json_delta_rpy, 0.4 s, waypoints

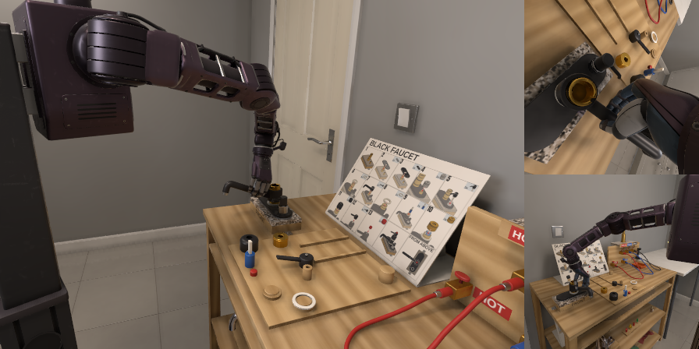R 512 -13 103, -4 41 -91, -43 -83 -35, 15, tips 13 26 104, 17 54 105, 4 53 105, -10 52 102, -22 52 92. Base. Camera -127 -720 474, 64 70 -31, 74 -67 3

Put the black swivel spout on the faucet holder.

{"arm": {"position": {"x": -0.7, "y": -0.1, "z": -10.5}, "rotation": {"roll": 0.1, "pitch": 0.0, "yaw": 0.0}, "grip": 0.00, "thumb": {"thumb_x": -0.4, "thumb_y": 15.8, "thumb_z": -4.9}, "index": {"index_x": -0.1, "index_y": -9.3, "index_z": -3.1}, "middle": {"middle_x": 0.0, "middle_y": -4.1, "middle_z": -2.0}, "ring": {"ring_x": 0.0, "ring_y": -1.9, "ring_z": -0.9}, "little": {"little_x": 0.3, "little_y": -0.8, "little_z": -0.2}}, "base": {"forward": 0.2, "left": 0.0, "turn_left": 0.0}}
